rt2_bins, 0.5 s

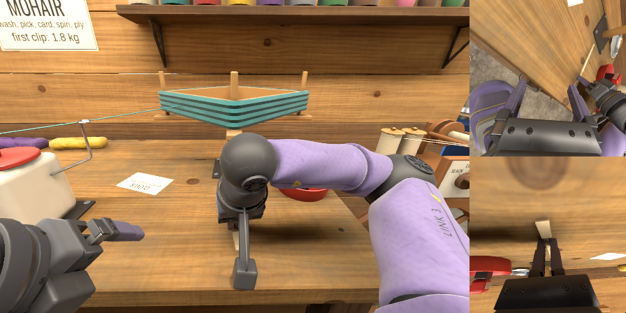R 328 -260 17, 35 -25 -90, 59 81 0, 8. L 353 -72 74, 38 -56 -74, -15 -82 54, 68. Head -46 24. Camera 144 -68 271, 63 -65 -41, -72 -70 0

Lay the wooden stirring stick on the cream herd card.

0 156 143 165 127 131 131 254 128 128 128 128 128 128 0 128 128
